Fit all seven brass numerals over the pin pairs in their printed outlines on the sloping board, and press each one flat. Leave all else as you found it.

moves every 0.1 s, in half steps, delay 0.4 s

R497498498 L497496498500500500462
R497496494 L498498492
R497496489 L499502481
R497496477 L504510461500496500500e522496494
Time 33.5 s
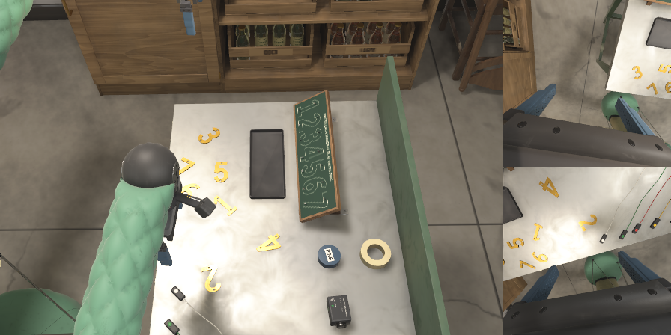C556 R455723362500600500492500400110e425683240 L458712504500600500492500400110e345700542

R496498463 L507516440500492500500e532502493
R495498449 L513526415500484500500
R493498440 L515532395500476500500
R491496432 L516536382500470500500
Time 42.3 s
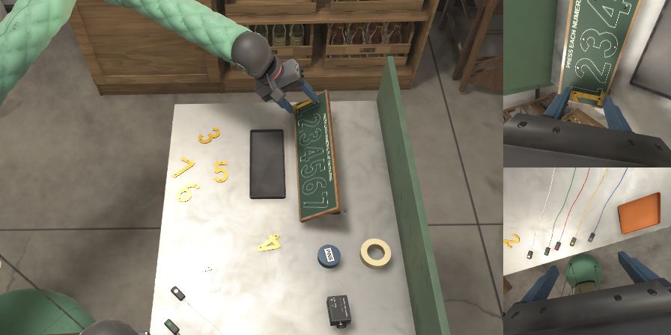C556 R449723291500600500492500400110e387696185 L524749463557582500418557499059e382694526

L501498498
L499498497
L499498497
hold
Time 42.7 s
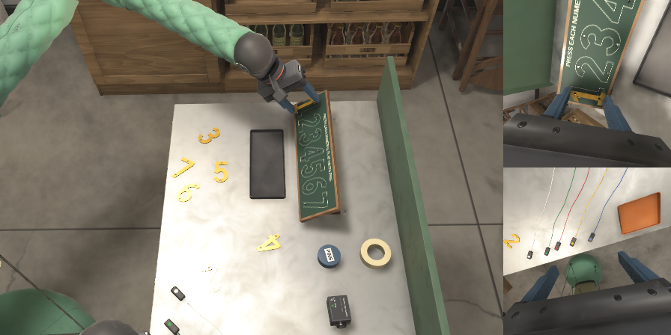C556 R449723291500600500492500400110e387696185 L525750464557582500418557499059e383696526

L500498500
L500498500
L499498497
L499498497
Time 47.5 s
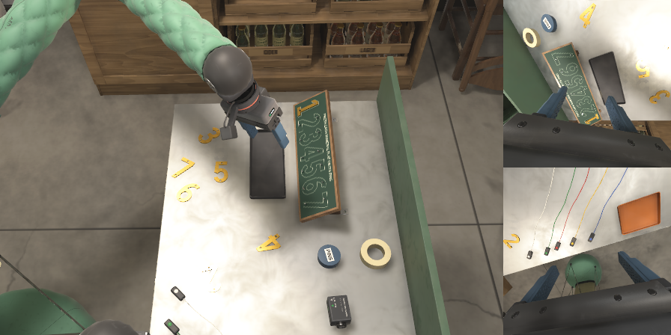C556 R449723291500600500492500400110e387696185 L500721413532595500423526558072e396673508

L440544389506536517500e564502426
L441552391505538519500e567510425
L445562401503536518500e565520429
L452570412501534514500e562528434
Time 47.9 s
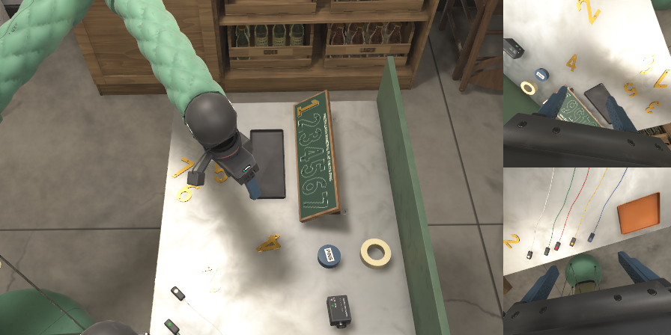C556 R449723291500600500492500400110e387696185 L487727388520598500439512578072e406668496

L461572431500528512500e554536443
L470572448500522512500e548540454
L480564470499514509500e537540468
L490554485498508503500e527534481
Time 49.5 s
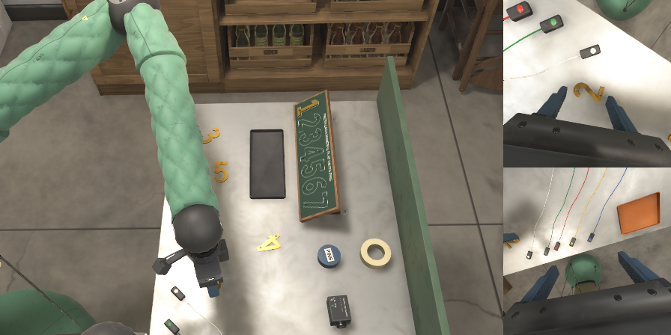C556 R449723290500600500492500400110e387696185 L470759355500600500474500597072e428677472

hold
L499506502
L498516503
L498522503
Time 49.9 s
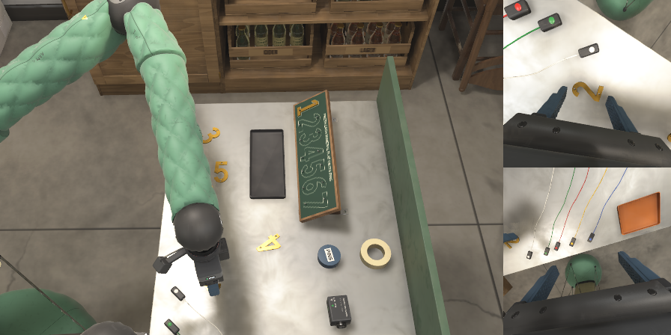C556 R449723291500600500492500400110e387696185 L470759356500600500474500597072e428677472

L499520502
L499514502e509510489
L499508502
L497502501500500500500
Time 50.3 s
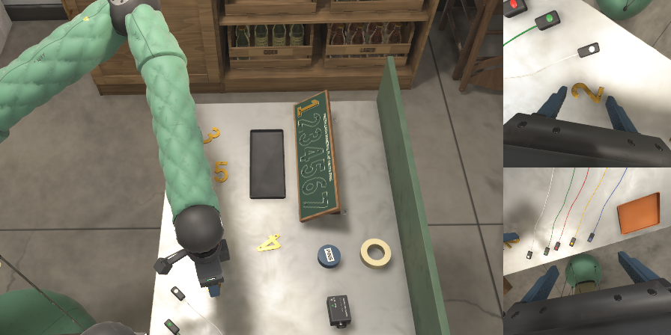C556 R449723290500600500492500400110e387696185 L470761356500600500474500597072e428678473

hold
L497500501500500500473
hold
hold
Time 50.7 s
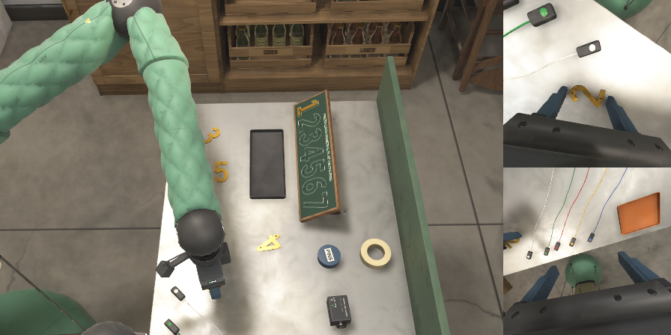C556 R449723291500600500492500400110e387696185 L470764356500600500474500597072e429679472

hold
L498500503
hold
hold
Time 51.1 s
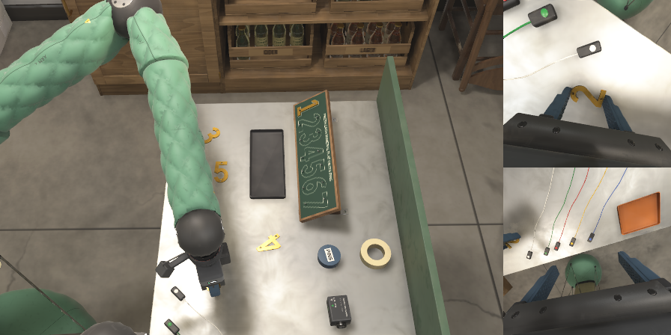C556 R449723291500600500492500400110e387696185 L470764356500600500474500597059e429679472

hold
L498490503
L500478507
L509462524499494497500
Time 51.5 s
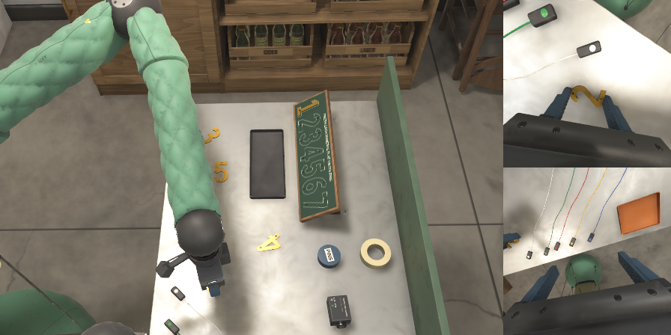C556 R449723290500600500492500400110e387696185 L470764356500600500474500597059e429679472

L519454546499488495500e478488529
L531452574500476488500e466486547
L542456591498466483500e459492559
L550462605496458479500e453500570
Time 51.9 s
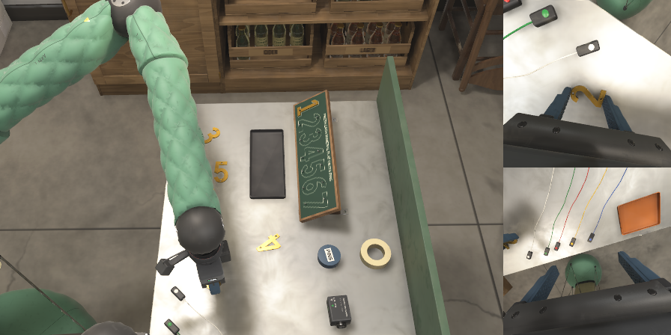C556 R449723291500600500492500400110e387696185 L471762357500600500474500597059e428679473

L555468616494454478500e450506570
L558472619493452477500e448512569
L559474620490452478500e449520568
L558478619490452478500e451524564
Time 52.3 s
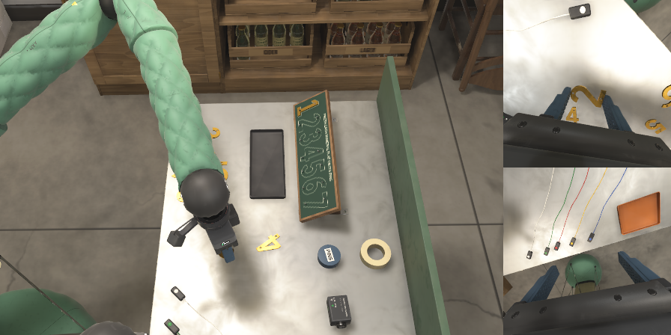C556 R449723291500600500492500400110e387696185 L478753372510600500456505590059e420675483

L558482619488454477500e452524558
L559486618485456478500e455530553
R498498499 L561486617484456477500e459536550
L561490617484456477500e464540546
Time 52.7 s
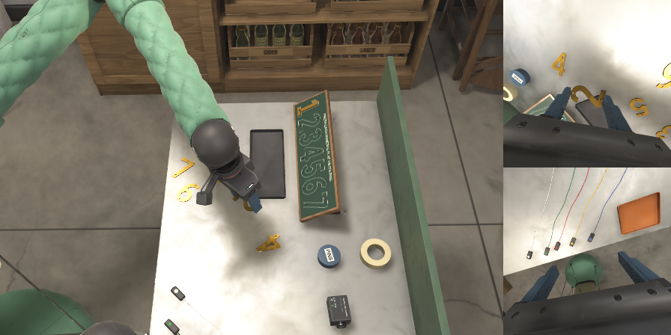C556 R449723291500600500492500400110e387696185 L491747397525597499430519568059e408677500

L561492614481456477500e468538539
L556496602480462479500e472536532
L554498594482466480500e481534524
L550502578484472484500e491530516
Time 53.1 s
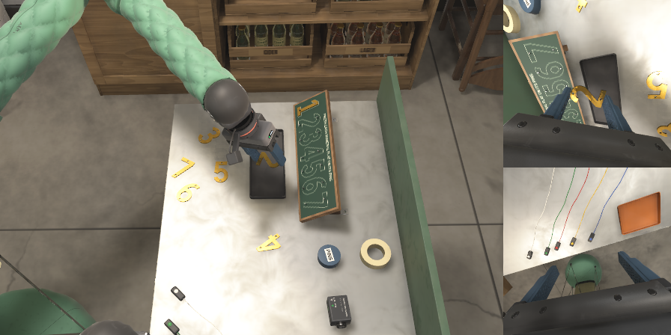C556 R449723291500600500492500400110e387696185 L504745422541591499416538539059e396683513

L543506565486478487500e501522505
L536514546492488493500
L529514531498494496500
L518512513499498497500
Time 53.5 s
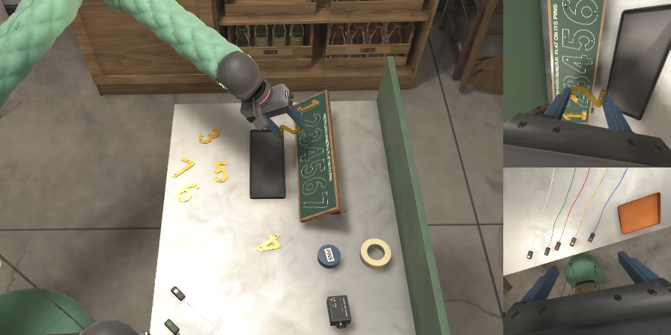C556 R449723291500600500492500400110e387696185 L516745444553585500416553510059e388690522

L511510502
hold
hold
hold
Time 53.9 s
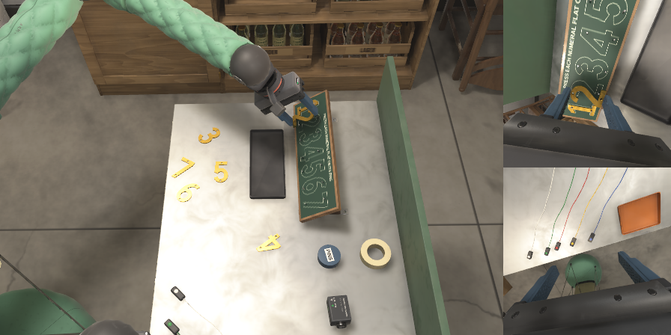C556 R449723291500600500492500400110e387696185 L524749453557582500418557500059e387694524

hold
hold
L499496495
L498494492
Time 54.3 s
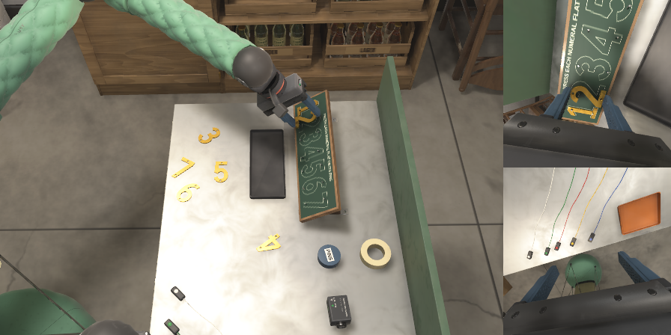C556 R449723291500600500492500400110e387696185 L525750453557582500418557500059e388695523

hold
hold
hold
hold
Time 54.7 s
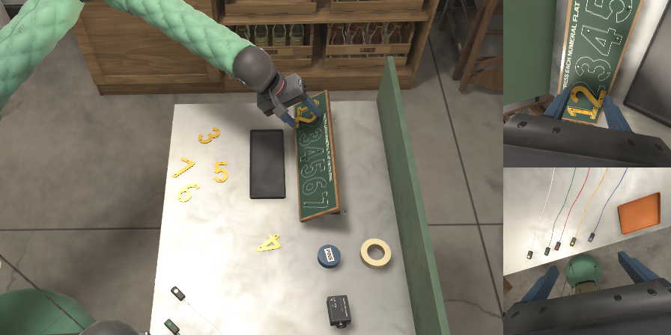C556 R449723291500600500492500400110e387696185 L525750453557582500418557500059e388695523

hold
hold
hold
hold
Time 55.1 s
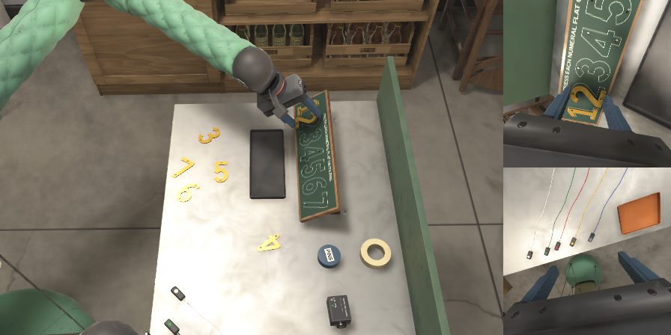C556 R449723291500600500492500400110e387696185 L525750452557582500418557500059e388695523

L497496501
hold
hold
L497496498
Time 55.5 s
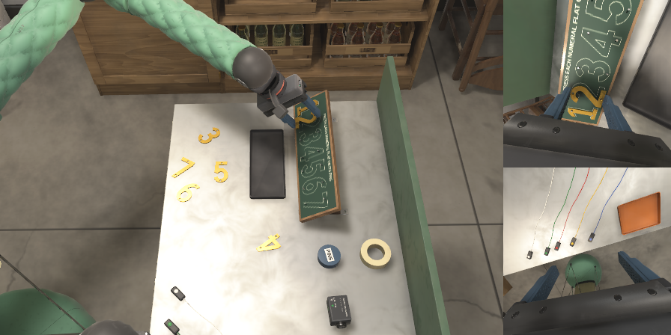C556 R449723291500600500492500400110e387696185 L525750452557582500418557500059e388695523

hold
hold
L501498498
L501502498
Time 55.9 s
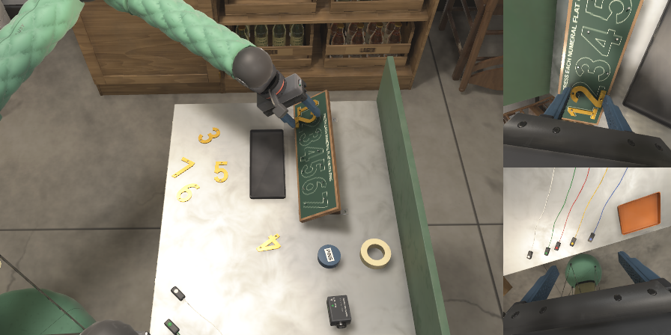C556 R449723291500600500492500400110e387696185 L525750453557582500418557500059e388695523

L501502498
L501500498
L501498498
hold
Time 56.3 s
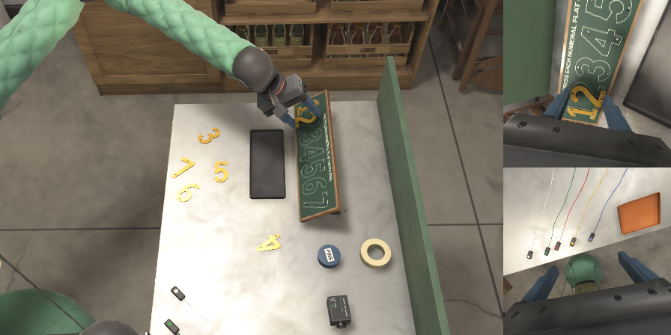C556 R449723291500600500492500400110e387696185 L525750453557582500418557500059e388695523

L498498499
L498498499
L498500499
L501500498
